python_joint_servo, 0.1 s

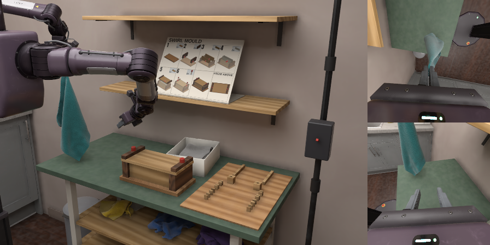R joints 90 67 -123 103 -13 26 -129, 501 -170 1102, 25 78 -57, 97 -22 11, 43. L joints 140 29 -124 107 -74 30 -110, 484 162 1314, 12 8 -99, -99 -1 -12, 3. Torso joints 939. Base. Camera -702 -1145 1588, 84 46 -30, 48 -88 0
right.servo_j([1.575, 1.177, -2.145, 1.791, -0.222, 0.462, -2.245])
right.gripper.move(0.043)
left.servo_j([2.438, 0.514, -2.171, 1.862, -1.295, 0.525, -1.923])
left.gripper.move(0.003)
torso.move(0.939)
base.move(0.000, 0.000, 0.000)

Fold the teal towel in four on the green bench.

left.servo_j([2.439, 0.514, -2.171, 1.861, -1.295, 0.525, -1.925])
left.gripper.move(0.000)
